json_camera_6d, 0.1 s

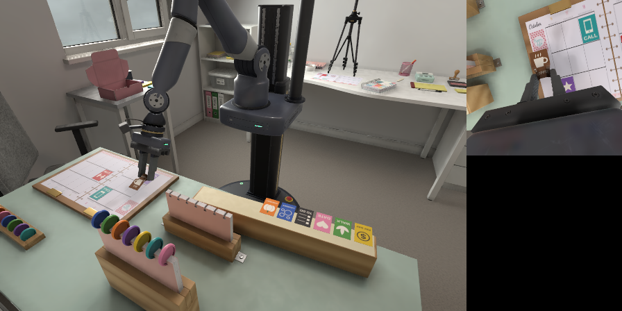R -262 59 746, -19 97 15, -89 -24 40, 26. Base. Camera 1293, -1 -85 -53
{"arm": {"position": [-0.262, 0.059, 0.746], "rotation": [-0.425, 0.058, -0.903, -0.885, -0.236, 0.401], "gripper": 0.026}, "base": [0.000, 0.000, 0.000]}

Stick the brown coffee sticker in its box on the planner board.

{"arm": {"position": [-0.304, 0.058, 0.778], "rotation": [-0.453, 0.116, -0.884, -0.876, -0.239, 0.418], "gripper": 0.026}, "base": [0.000, 0.000, 0.000]}
